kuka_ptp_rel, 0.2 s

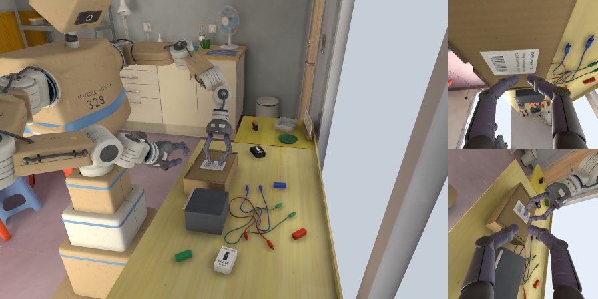R joints 81 65 -93 120 -25 8 104, 411 -149 173, 31 80 -51, 63 23 74, 14, tips 0 -16 146, 0 15 147. L joints 98 -2 -120 55 -36 35 -21, 499 -27 95, 0 -51 -86, 100 -8 5, 13, tips 0 15 146, 0 -15 147. Torso joints 481. Base. Camera 671 -916 633, -14 87 -48, 99 16 0

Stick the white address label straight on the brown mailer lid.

R: GRIP(13.8)
L: PTP_REL {A1 -1.32, A2 -1.09, A3 -0.81, A4 -1.57, A5 0.10, A6 -0.08, A7 -0.08}
